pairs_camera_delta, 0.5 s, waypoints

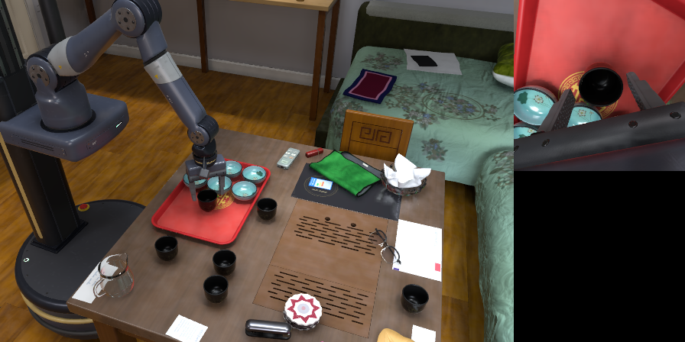R -150 68 1344, -1 80 60, -94 20 -29, 76. Base. Camera 930, 1 -80 -60

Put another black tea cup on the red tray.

position x=+181 y=+7 z=-37 rotation rx=+0.1 ry=-0.1 rz=+0.1 | base forward=+0 left=+0 turn_left=+0.0
